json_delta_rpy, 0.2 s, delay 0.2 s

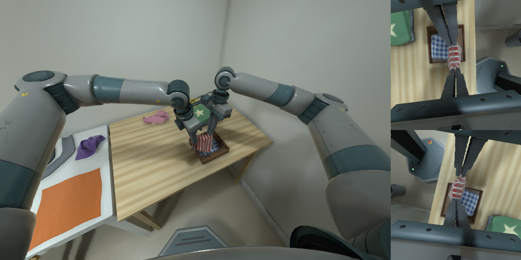R 557 -131 187, -12 16 -98, 89 45 -4, 3. L 517 -48 185, 6 -19 -98, -90 -44 3, 4. Base. Camera 136 -10 660, 68 -8 -73, -11 -99 0

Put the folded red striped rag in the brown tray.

{"right": {"position": {"x": -4.9, "y": -16.5, "z": -0.9}, "rotation": {"roll": -0.5, "pitch": 0.7, "yaw": -1.1}}, "left": {"position": {"x": -4.2, "y": -15.6, "z": -0.5}, "rotation": {"roll": -0.3, "pitch": 0.7, "yaw": -1.5}}}
